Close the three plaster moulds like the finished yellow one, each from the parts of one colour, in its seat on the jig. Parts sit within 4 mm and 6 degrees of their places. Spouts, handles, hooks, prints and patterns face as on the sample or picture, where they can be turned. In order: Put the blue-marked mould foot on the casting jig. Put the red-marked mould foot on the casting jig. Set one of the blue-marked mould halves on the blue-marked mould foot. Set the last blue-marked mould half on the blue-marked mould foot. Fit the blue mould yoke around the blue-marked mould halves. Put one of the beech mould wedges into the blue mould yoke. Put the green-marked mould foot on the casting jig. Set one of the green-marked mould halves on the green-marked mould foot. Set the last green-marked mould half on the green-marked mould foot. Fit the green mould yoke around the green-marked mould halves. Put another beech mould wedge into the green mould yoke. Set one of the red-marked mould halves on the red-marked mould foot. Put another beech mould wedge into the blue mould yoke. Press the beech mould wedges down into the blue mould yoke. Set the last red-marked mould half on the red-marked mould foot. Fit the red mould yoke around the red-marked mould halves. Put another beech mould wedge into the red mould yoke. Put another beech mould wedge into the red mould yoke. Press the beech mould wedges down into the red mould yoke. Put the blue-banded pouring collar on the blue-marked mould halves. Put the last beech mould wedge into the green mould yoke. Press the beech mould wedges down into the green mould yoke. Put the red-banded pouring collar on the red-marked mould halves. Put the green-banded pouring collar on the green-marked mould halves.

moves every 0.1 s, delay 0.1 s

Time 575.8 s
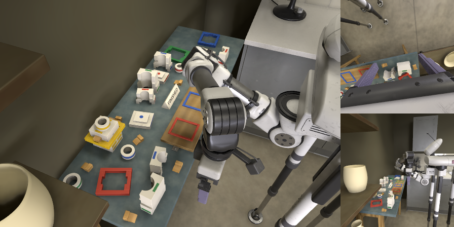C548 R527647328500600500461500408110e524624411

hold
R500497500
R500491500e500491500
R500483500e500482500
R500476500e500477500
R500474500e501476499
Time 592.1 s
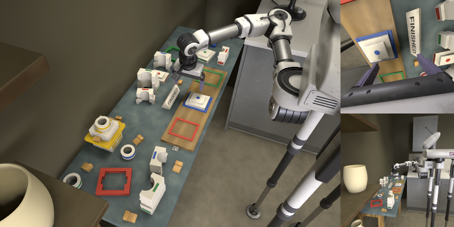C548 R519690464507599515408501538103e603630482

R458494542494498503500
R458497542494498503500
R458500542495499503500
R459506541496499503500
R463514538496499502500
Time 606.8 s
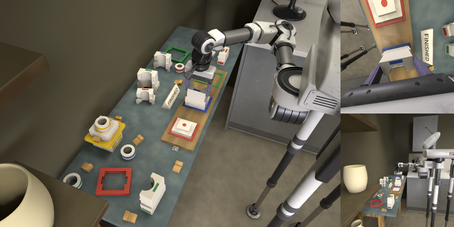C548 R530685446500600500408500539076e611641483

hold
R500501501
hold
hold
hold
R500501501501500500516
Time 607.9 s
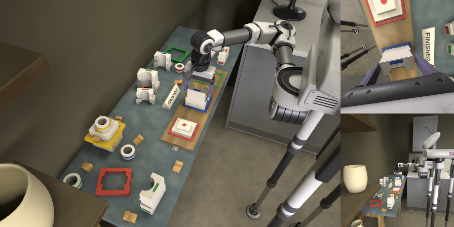C548 R530686447501600500408501539092e611641483

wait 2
R500489500
R499476502e501476496
R494466511e502465494
R489463522e498473495
R481476537500499500500e491490499
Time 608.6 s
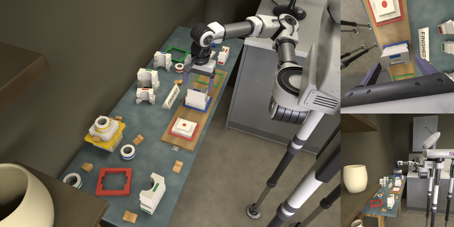C548 R529677449500600500408500539092e611633482

R473492549e488492500
R470504555500498500500e485489499
R471509556e481497501
R471513555501498501500e477508504
R471515555501498501500e474510504
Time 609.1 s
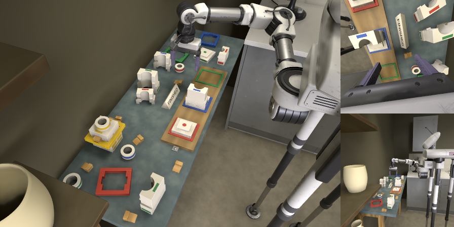C548 R515672474501600499407501537092e604628482

R471515556501498500500e469510503
R471515556501498500500
R471516555501498500500
R472515553
R477512543502499501500
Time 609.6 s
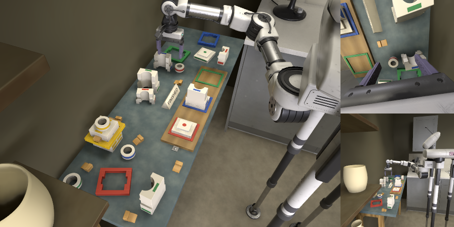C548 R500679504501600499406501533092e586634483

R484509531
R492505516
R497503505
R499501501
hold
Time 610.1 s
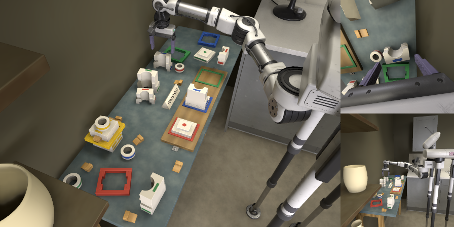C548 R492683517500600500405500532092e574636481

R500502500
R500512499500500499500
R500522498
R500525498
R501522499
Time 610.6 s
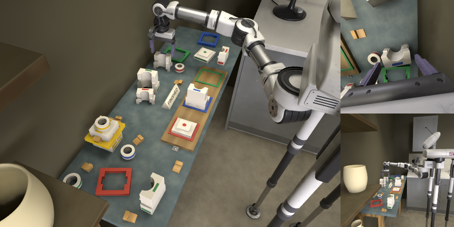C548 R492689517501600500405500532092e574638481

R500513500
R500505500
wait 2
R500499500500500500460
R500499500500500500460
R500500500500500500460
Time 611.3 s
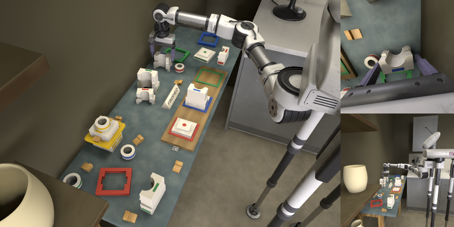C548 R492694517501600500405500532092e575641482

hold
R500500500500500500460
R500500500500500500460
R500500500500500500490
R500500500500500500490
R500500500500500500490
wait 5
R500489500
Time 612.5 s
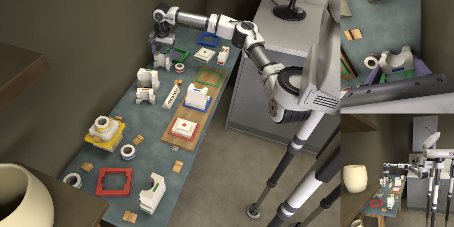C548 R492694517501600500405500532075e575641482

R502477498
R510467487
R520465474
R528473461499501499500
R534485453498502498500
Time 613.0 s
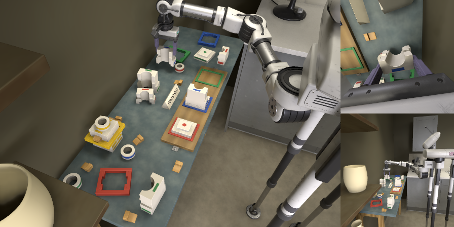C548 R498680509500600501405500533075e581635482

R537494449498502498500
R538497448499502498500
R539500448499503498500
R538501448498503498500
R538502449498502498500
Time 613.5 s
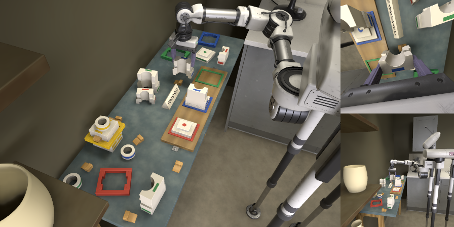C548 R516678485503600500407503536075e604631482

R536501451499501498500
R529501460
R521501471499501499500
R511501484
hold
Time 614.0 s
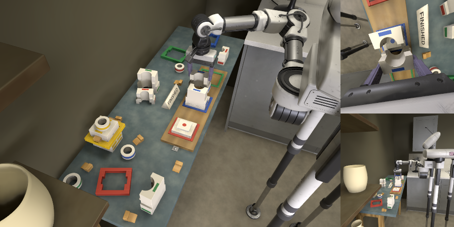C548 R534679461506600499408506539075e618629480

hold
hold
R499504497
R499509494
R499510494
